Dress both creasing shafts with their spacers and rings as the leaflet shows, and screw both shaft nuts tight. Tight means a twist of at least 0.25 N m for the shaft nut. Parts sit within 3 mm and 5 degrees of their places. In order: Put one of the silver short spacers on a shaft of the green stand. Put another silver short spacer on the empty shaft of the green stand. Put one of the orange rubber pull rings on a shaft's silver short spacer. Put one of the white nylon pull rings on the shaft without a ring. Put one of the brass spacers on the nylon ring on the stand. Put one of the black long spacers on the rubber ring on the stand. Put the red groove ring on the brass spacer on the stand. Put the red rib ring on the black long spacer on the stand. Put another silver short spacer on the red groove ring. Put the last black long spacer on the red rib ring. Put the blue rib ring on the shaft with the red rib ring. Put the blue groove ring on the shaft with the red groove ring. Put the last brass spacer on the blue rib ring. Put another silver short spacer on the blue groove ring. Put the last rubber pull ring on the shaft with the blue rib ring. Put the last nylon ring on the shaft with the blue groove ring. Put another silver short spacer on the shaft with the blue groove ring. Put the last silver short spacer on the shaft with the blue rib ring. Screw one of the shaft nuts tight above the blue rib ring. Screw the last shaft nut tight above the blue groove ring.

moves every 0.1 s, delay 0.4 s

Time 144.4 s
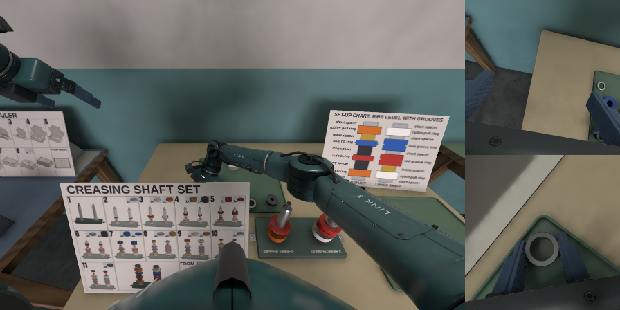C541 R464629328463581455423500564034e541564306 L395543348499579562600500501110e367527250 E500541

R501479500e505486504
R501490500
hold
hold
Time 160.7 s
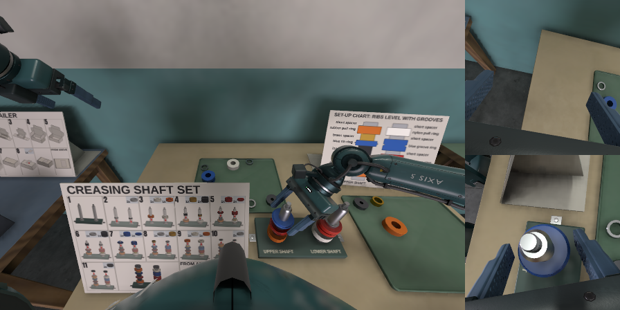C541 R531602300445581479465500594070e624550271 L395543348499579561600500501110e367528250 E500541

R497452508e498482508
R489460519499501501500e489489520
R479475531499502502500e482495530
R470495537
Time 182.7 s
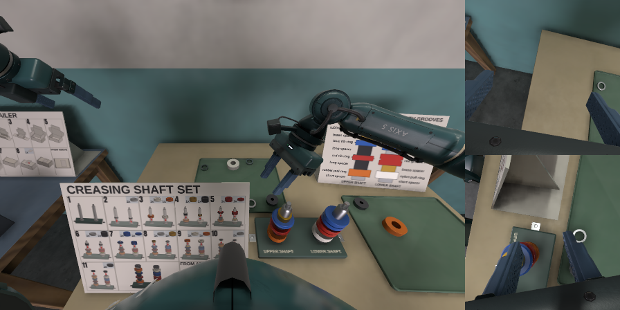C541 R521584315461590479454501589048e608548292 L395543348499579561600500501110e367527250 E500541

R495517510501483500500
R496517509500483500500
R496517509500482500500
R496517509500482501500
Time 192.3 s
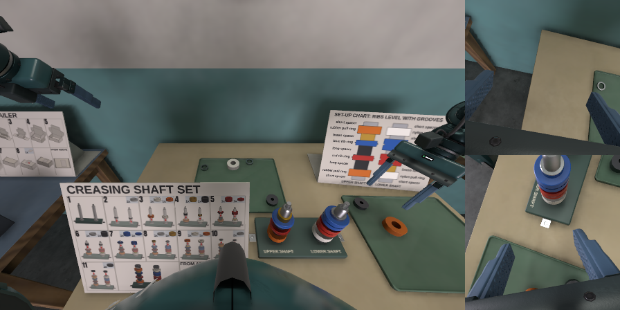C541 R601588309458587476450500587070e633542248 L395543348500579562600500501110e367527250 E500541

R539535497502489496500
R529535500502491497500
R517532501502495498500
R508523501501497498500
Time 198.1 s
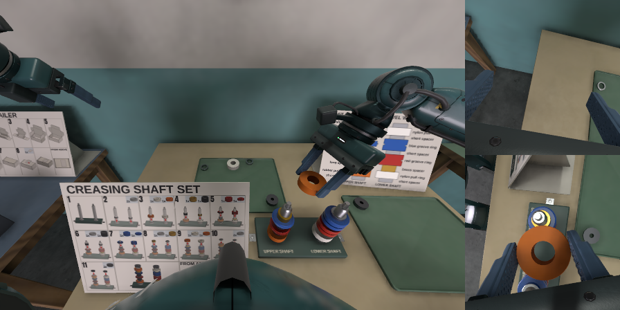C541 R537573304460590485465500594057e621541277 L395543348499579561600500501110e367527250 E500541

hold
hold
R501507500
R503514500501500499500
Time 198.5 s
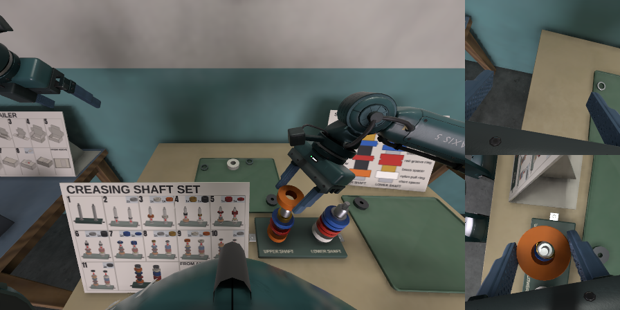C541 R529579301460590485465500594057e619543280 L395543348499579561600500501110e367527250 E500541

R503517500
R501517500
R500518500
R500518500
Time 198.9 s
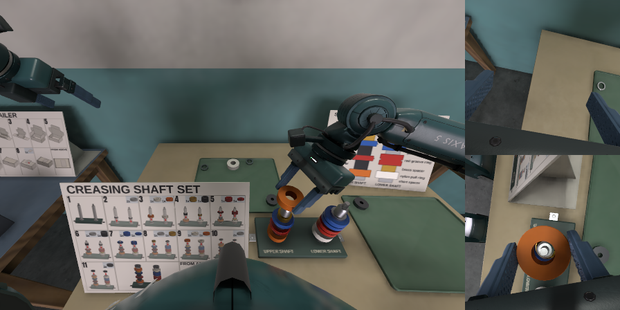C541 R530581301460591485465500594057e620544279 L396543348499579562600500501110e367527250 E500541

R500517501
R501514500
R501509500
hold
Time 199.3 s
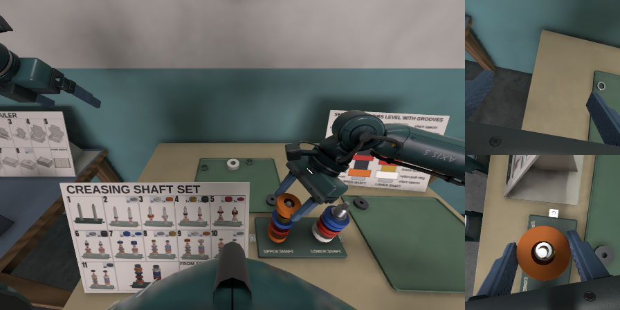C541 R530589301461591485465500594057e620548278 L395543348500579562600500501110e367527250 E500541

hold
R500502501500500500515
R500502501500500500513
R500500500
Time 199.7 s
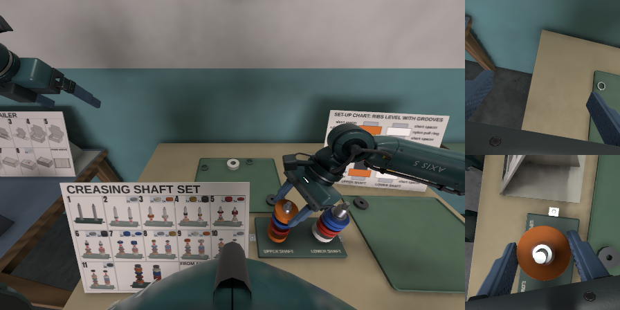C541 R530593301460591486465500594057e620549277 L395543348500579562600500501110e367527250 E500541

hold
R500491500
R500477500
R499463502500501500500
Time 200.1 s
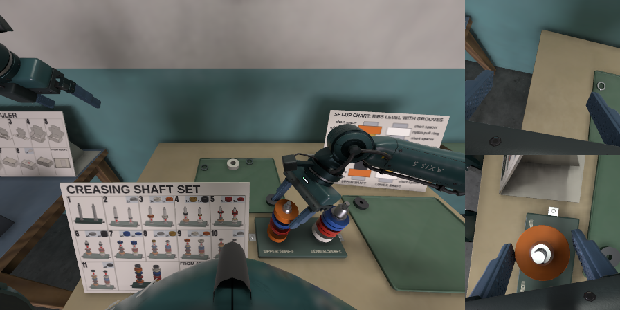C541 R530594301460591485465500594070e620549277 L395543348499579561600500501110e367527250 E500541

R497453504500504501500e496480507
R492455514499508502500e492480512
R486466528499512502500
R481479541499515502500
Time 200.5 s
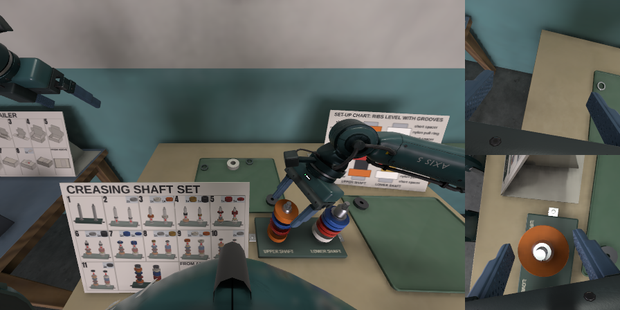C541 R530587301461591486465500594070e620546278 L395543348499579562600500501110e367527250 E500541

R478490548500516503500
R478496549500517503500
R480498549500517503500
R481499549501518503500
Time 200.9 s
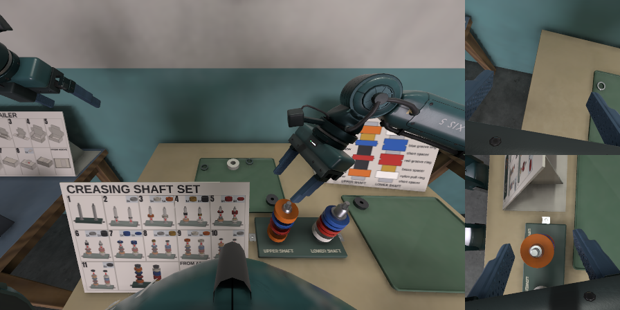C541 R526570310457590491479500598070e615540286 L396543348499579562600500501110e367527250 E500541

R483500547501518503500
R484502545502518503500e481495514
R486505544502518503500
R487510542502518502500
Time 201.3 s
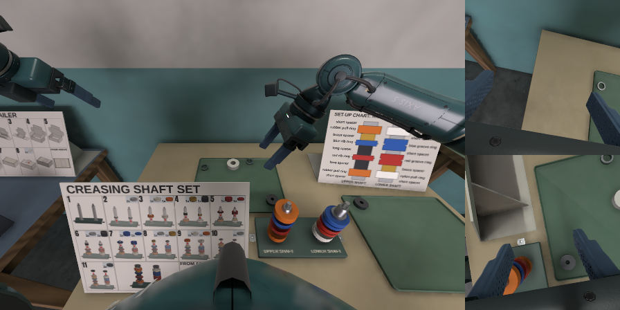C541 R516568331452588501504501600070e605539295 L395543348499579562600500501110e367527250 E500541

R488515540502519502500
R488521538502519502500
R489527535502518502500
R490533532502518502500
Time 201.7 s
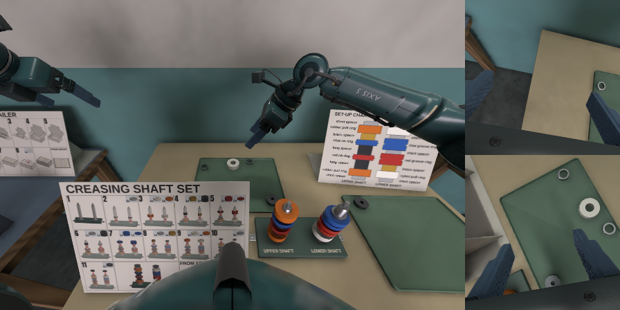C541 R509569350451586515530500595070e596538301 L395542348499579561600500501110e367527250 E500541

R491537530502518501500
R491541528502518501500
R491545526502518501500
R492547523502517501500
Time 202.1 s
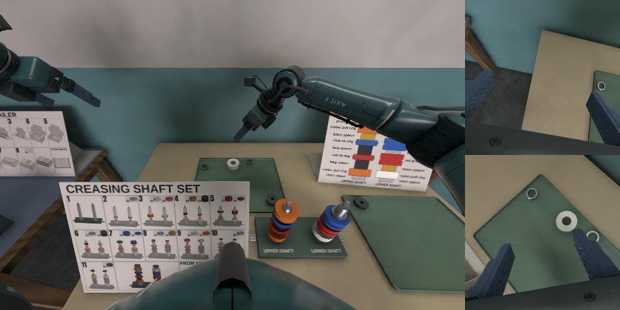C541 R504578366454584530555500583070e588542305 L396542348499579562600500501110e367527250 E500541

R493547519502515501500
R495542515502512501500
R497536510502510501500
R499525505501507500500
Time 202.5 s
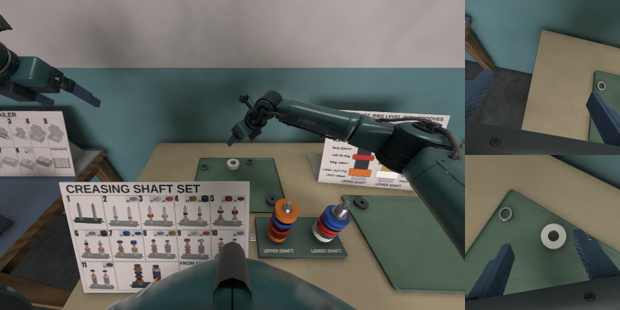C541 R499596377463582543575500566070e578550308 L396542348499579562600500501110e367527250 E500541

R500511501
hold
hold
R501501500
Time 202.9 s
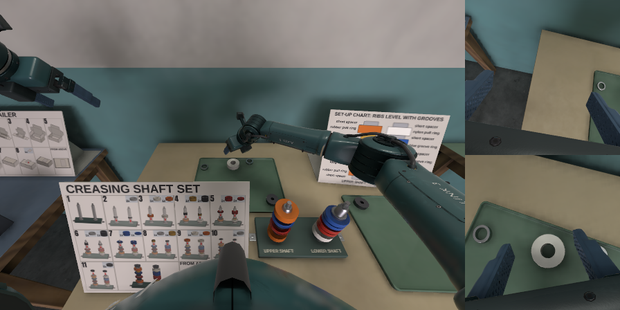C541 R497612383469581550586500552070e571557309 L395542348499579561600500501110e367527250 E500541

hold
hold
hold
hold
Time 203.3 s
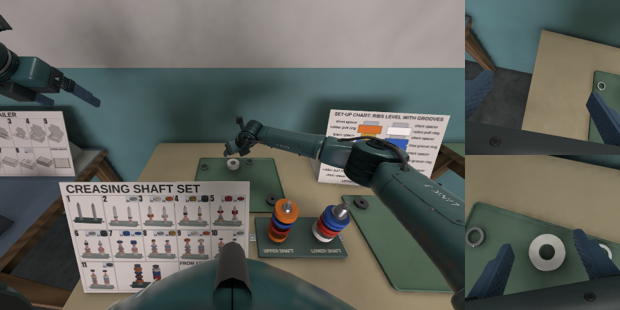C541 R497614383470581551586500551070e571557309 L396542348499579562600500501110e367527250 E500541

R499514501
R498527501
R497532501
R498529501
R500524500
R500517500
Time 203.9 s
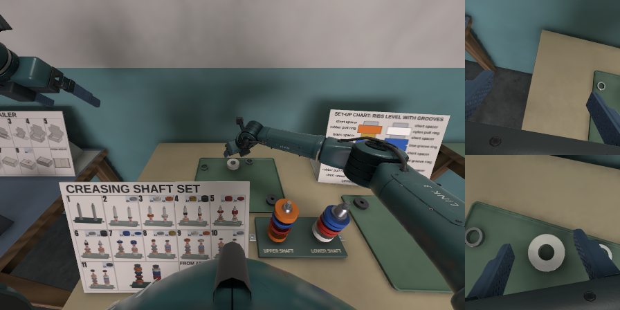C541 R497618384470581550586500551070e570560308 L395542348499579562600500501110e367527251 E500541

R500510500
R500505500
hold
hold
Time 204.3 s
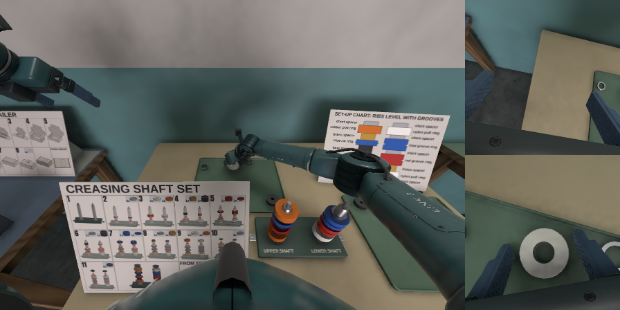C541 R496629384470581550586500551070e566565307 L395542348499579562600500501110e367527250 E500541

R500500500500500500476
hold
hold
hold
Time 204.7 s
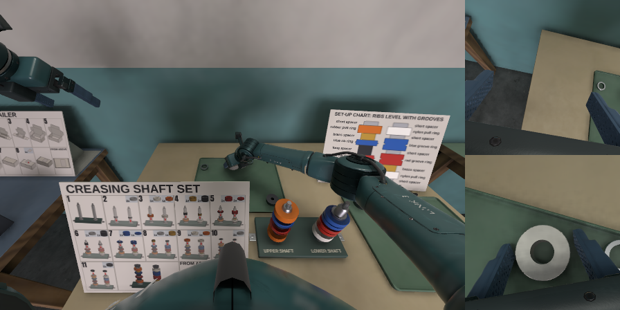C541 R496631384470581551586500551070e566566307 L395542348499579562600500501110e367527250 E500541

R500499500
R500491500
R500481500
R501473499
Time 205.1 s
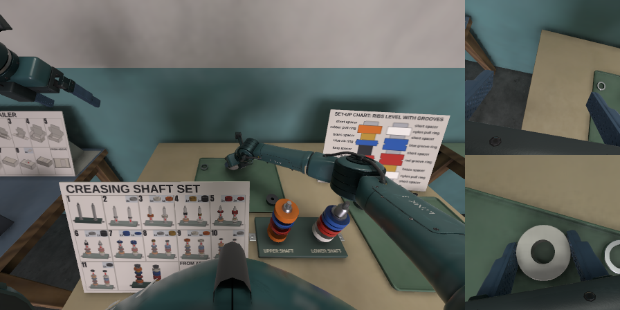C541 R496631384470581551586500551055e566566307 L395542348499579562600500501110e367527250 E500541

R501469499e510481503
R500470499
R500475499
R500485499500500501500
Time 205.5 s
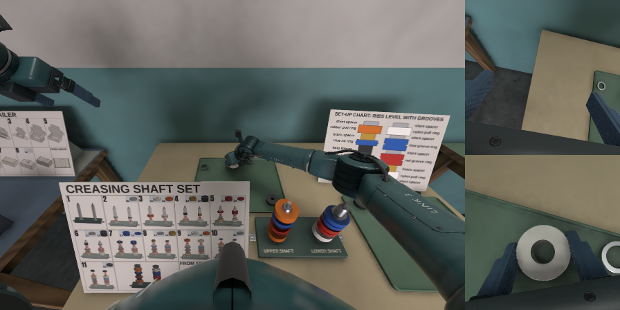C541 R497626384470581551586500551055e568563308 L395542348499579562600500501110e367527250 E500541

hold
hold
hold
hold
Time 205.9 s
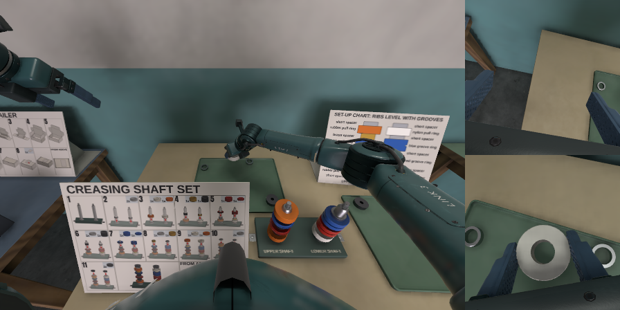C541 R497615383470581551586500551055e571557309 L395543348499579562600500501110e367527250 E500541

hold
R499500500
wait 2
R500499500
hold
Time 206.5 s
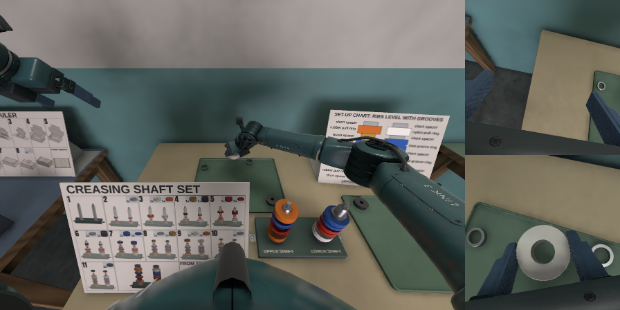C541 R497614383470581551586500551055e571557309 L395543348499579562600500501110e367527250 E500541

R501497499500499500500
R505487493500495499500
R511476486499491499500
R520475474498486499500
R529480463497483498500
R533485459496482497500
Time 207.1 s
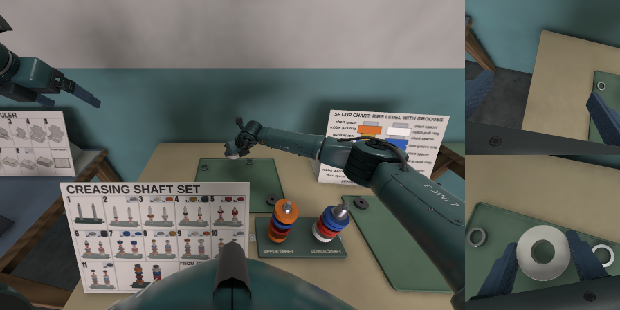C541 R497613383469581550585500552055e573556308 L395543348499579562600500501110e367527250 E500541

R534485460496482497500
R533485461497481497500
R533485462497481497500
R534483463497481497500
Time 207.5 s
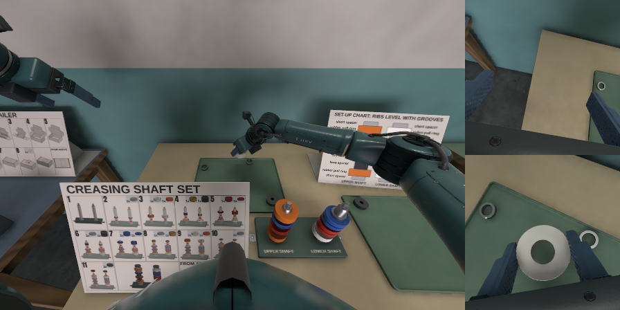C541 R507603370462583541573499569055e591551303 L395543348500579562600500501110e367527250 E500541

R534481464498480498500
R534480464498480499500
R535479463499481499500
R535478463499481500500
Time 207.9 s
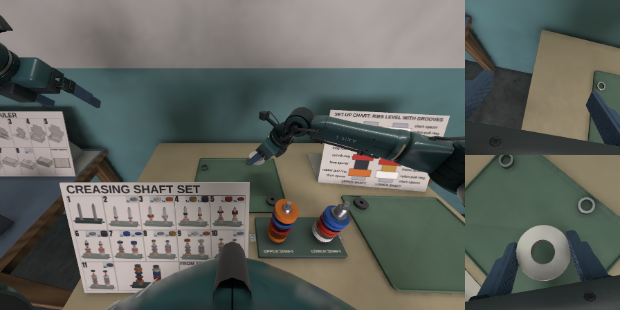C541 R522596354456586527551499586055e607547292 L395543348500579562600500501110e367527250 E500541

R534477463499481502500
R534477462500481503500
R535477461500481504500
R534479460499481504500
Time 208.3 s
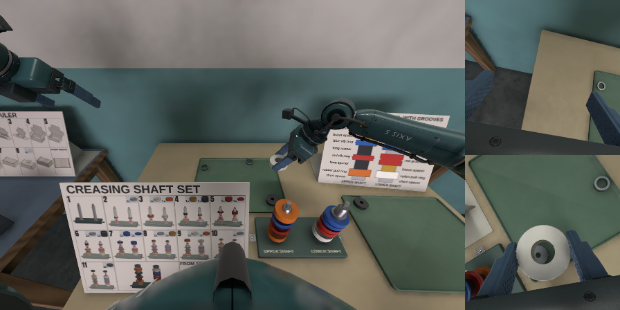C541 R537587339452587513525499597055e620544279 L395543348500579562600500501110e367527250 E500541

R533481458499481504500
R530489456499482504500
R526498457498483504500
R516510468498486503500
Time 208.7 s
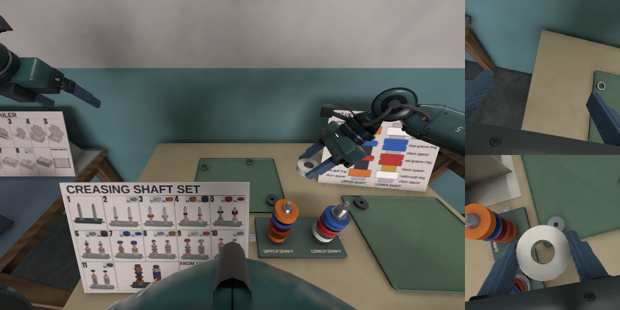C541 R552577323447585499497499600055e629542263 L395543348500579562600500501110e367527250 E500541

R508519481499489502500
R503515491499493500500
hold
R500501500500500500500
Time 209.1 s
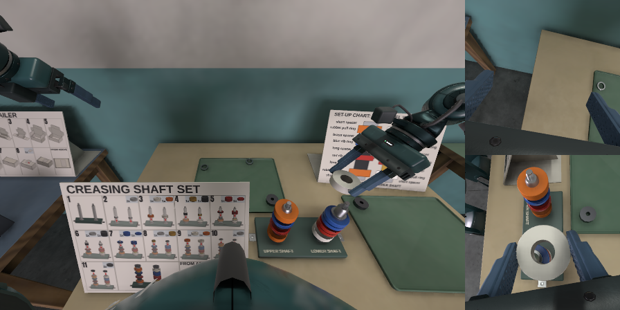C541 R564574305444582485472499596055e633541249 L395543348500579562600500501110e367527250 E500541

R500500500
hold
R500501500
R499507499
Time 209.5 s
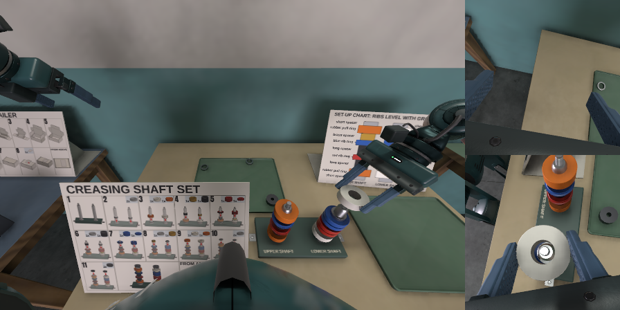C541 R565579301445581479464500593055e633541248 L395543348499579562600500501110e367527250 E500541

R498513498
R499516499
R500517500
R500518500
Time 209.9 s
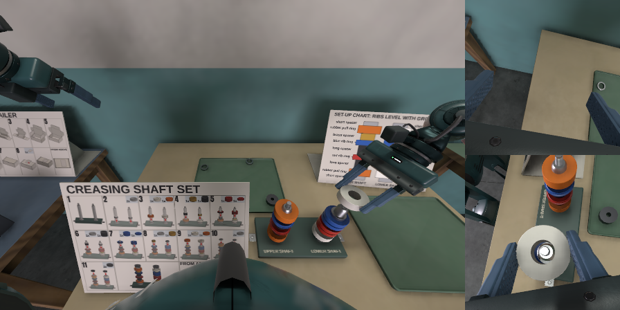C541 R565580301445581480465500594055e633541247 L395543348499579562600500501110e367527250 E500541

R500519499
R500517500
R501513500500500499500
R501508500
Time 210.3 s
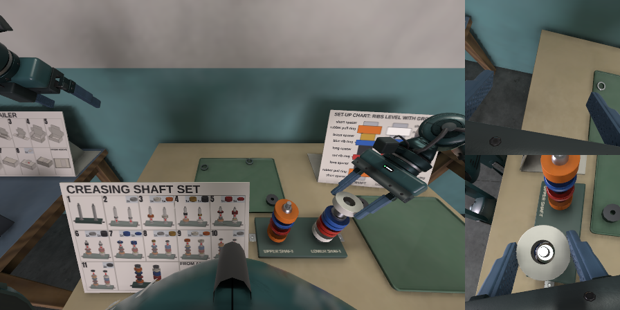C541 R565587301445581479465500594055e633542247 L395543348499579562600500501110e367527250 E500541

hold
hold
R500502500500500500514
hold
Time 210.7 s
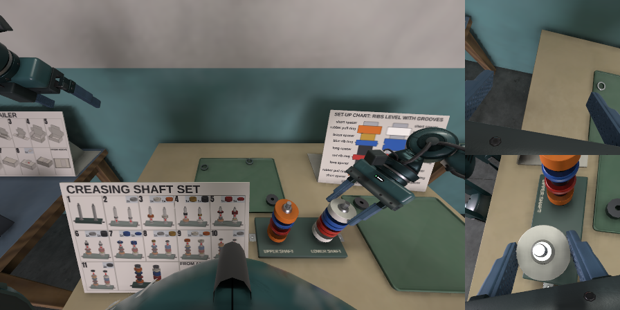C541 R565593301445581479465500594055e633543247 L395543348499579562600500501110e367527250 E500541

R500501500
hold
R501491500
R503477501
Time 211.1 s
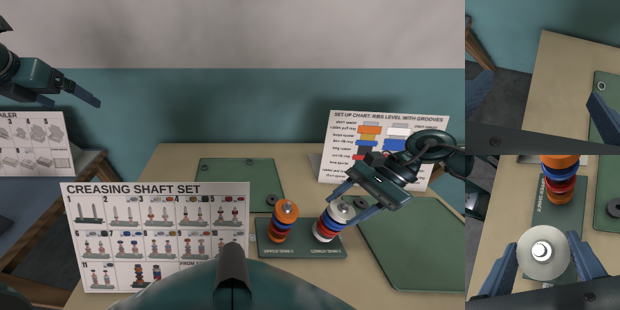C541 R565594301445581480465499594062e633543247 L396543348499579562600500501110e367527250 E500541

R502465505500502500500
R498459510499504500500
R491466521499508501478e498496517
R484483537500514501500e495498527
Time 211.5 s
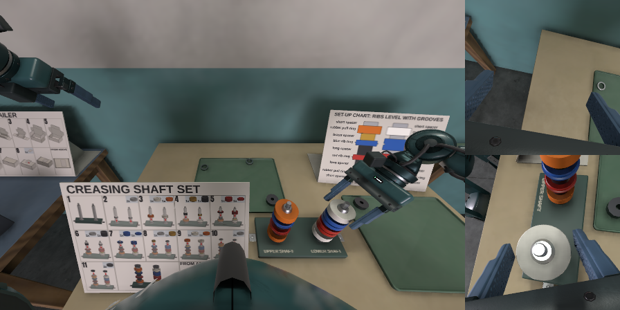C541 R565591301445581480465500594069e633542247 L395543348499579561600500501110e367527250 E500541

R479497546500517501500e492501532
R478503547500517501500e491503531
R478505545500518502500
R479507542500518502500
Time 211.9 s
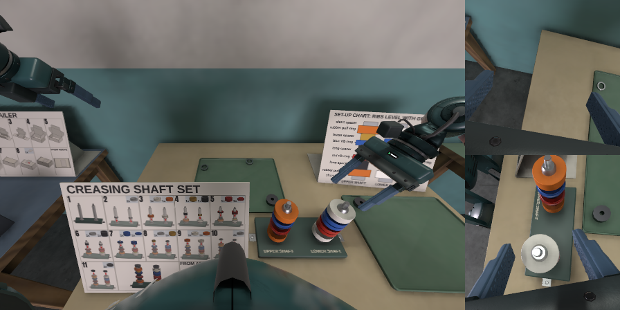C541 R563577308443581485474500597060e632541254 L396543348499579562600500501110e367528250 E500541

R480509540501518501500
R481509539501519501500
R481509537501519501500
R481509535501518501500
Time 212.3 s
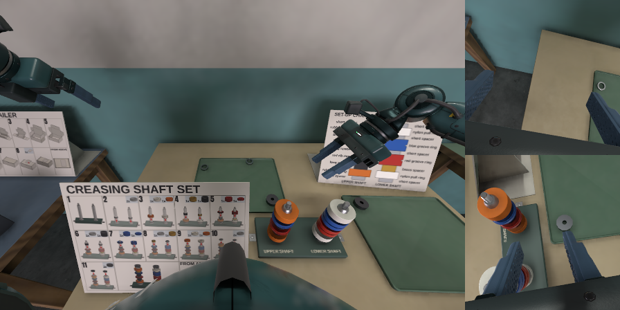C541 R553577328439579500500500600047e627542267 L395543348499579562600500501110e367527250 E500541

R481510534501518500500
R482511532500518500500e486498521
R482511531501518500500
R481512531501519500500
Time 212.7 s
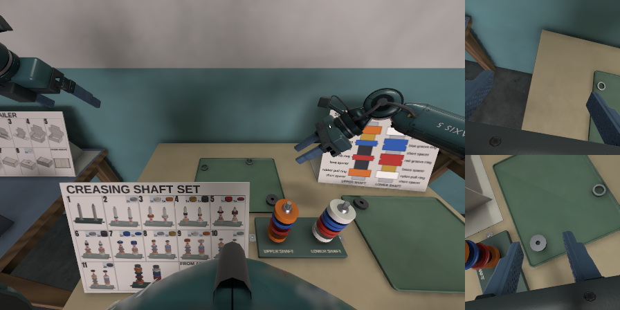C541 R545580344440578516527500596047e622544276 L395543348499579562600500501110e367527250 E500541

R481513530500518499500
R481515530500518499500
R480516531500518499500
R480518532500518499500
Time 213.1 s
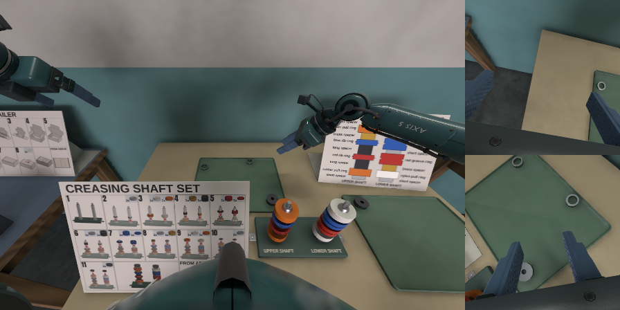C541 R536584358447578532551500586047e615543285 L396542348499579561600500501110e367527251 E500541

R480521533499518499500
R481525533499518499500
R482530531499518499500
R485535526500517499500
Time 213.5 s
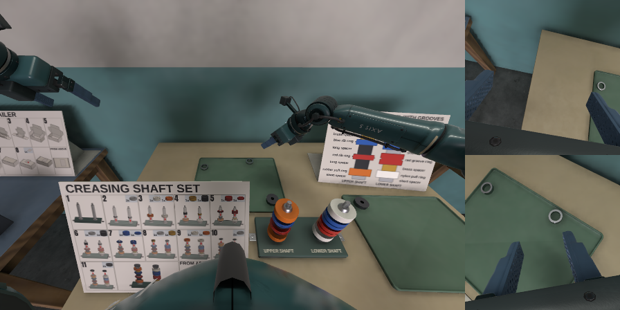C541 R527590371458579544572500569047e603544296 L396542348499579562600500501110e367527251 E500541

R490537519500514499500
R495533511500510499500
R499524504500507499500
hold
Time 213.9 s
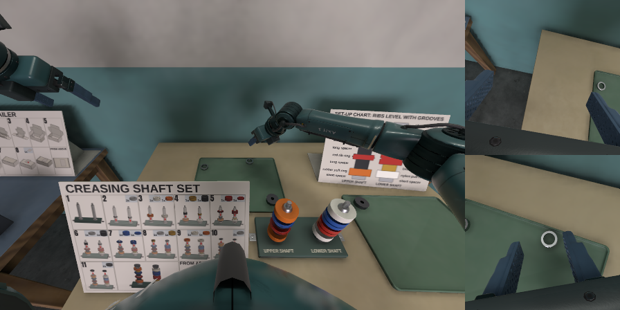C541 R519602385471581552588501548047e587549305 L396542348499579562600500501110e367527251 E500541

R501502500
hold
R500501500
R500508501
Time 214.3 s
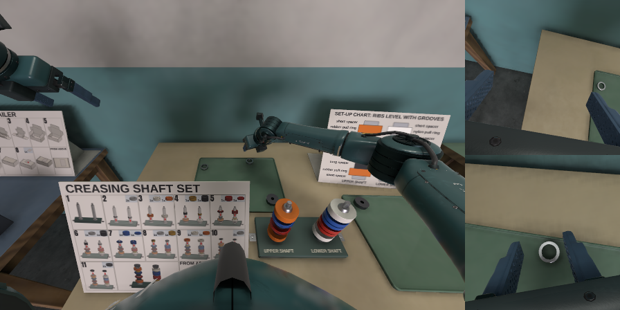C541 R517613389480581555594500535047e580554307 L396542348499579561600500501110e367527250 E500541

R500521502
R500530502
R500532502
R500528501
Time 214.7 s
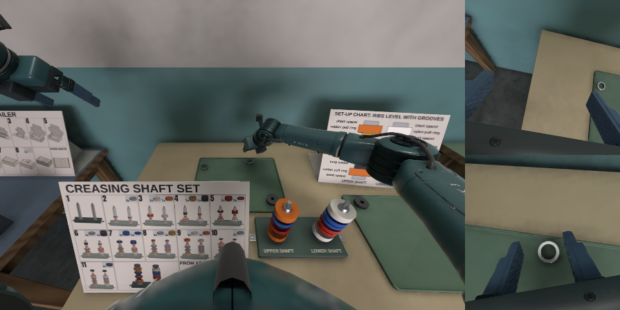C541 R517615389480581555594500535047e580554307 L396542348499579562600500501110e367527251 E500541

R500521500
R500513500
R500507500
R500503500
